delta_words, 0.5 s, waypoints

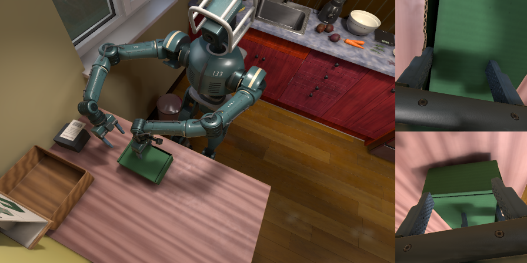R -317 920 499, 39 90 -19, 44 0 90, 80. L -177 951 455, -1 100 -3, -45 -3 -90, 72. Base. Camera 1047, 8 85 52, 100 -9 0

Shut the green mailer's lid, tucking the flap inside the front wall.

R left 1 down 1 near 1 tipaway 0 L right 4 down 13 away 8 tipaway 3 tipright 2 open 3 B500500500
